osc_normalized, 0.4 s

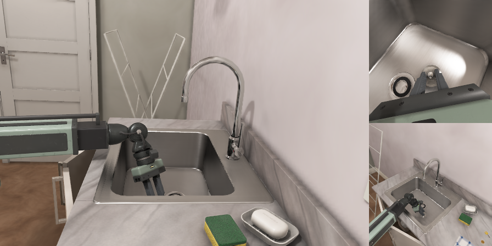R 54 -664 774, -37 -31 -88, -64 76 0, 27. Camera -833 -579 1375, 93 -16 -32, -15 -99 7

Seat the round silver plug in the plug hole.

[0.005, -0.001, 0.020, -0.019, 0.037, 0.028, 0.99]
